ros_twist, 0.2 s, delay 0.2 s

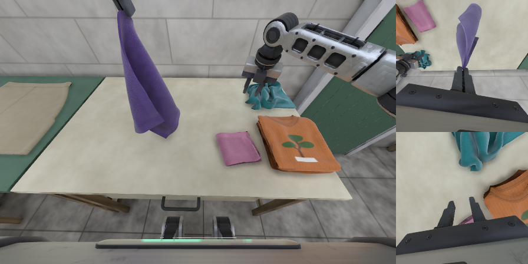R 563 -209 924, 18 0 -98, -35 -93 -6, 34. L 449 135 1186, 34 -13 -93, 35 94 0, 2. Base. Head 0 52. Camera 115 0 1235, 62 0 -79, 0 -100 0

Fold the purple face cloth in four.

right_twist: {linear: {x: -0.016, y: 0.038, z: 0.017}, angular: {x: 0.16, y: 0.27, z: -0.30}}
right_gripper: {position: 0.038}
left_twist: {linear: {x: 0.000, y: 0.000, z: 0.000}, angular: {x: 0.00, y: 0.00, z: 0.00}}
left_gripper: {position: 0.000}
cmd_vel: {linear: {x: 0.000, y: 0.000}, angular: {z: 0.00}}
head: {pan: 0.00, tilt: 0.00}
